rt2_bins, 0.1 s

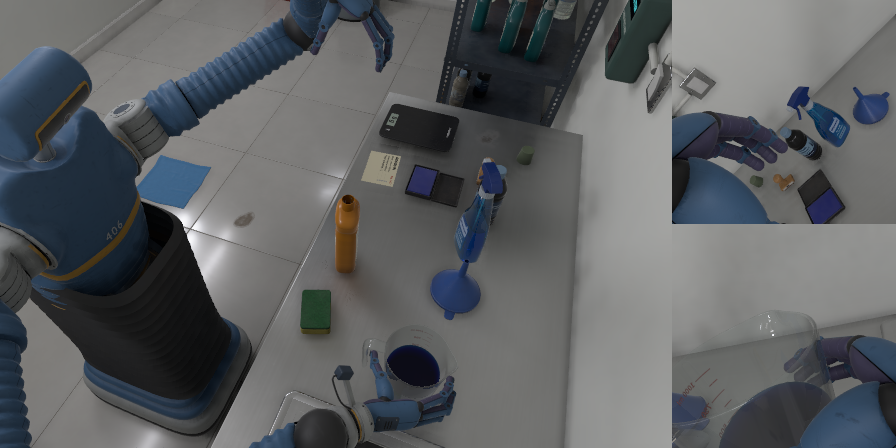R 878 -85 68, 4 91 -42, 100 -4 1, 116, tips 15 -33 135, 23 116 139, 6 117 139, -10 117 135. L 590 332 431, 0 0 -100, -100 0 0, 116, tips 15 27 139, 23 -111 142, 6 -111 142, -11 -112 137. Camera 859 -459 939, -22 59 -78, 94 35 1

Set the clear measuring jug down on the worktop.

0 128 121 129 128 128 128 0 128 128 128 128 128 128 128 128 128 128 128 128 128 128 128 128 128 128 0 128 128 128 128 128 128 128 128 128 128 128 128
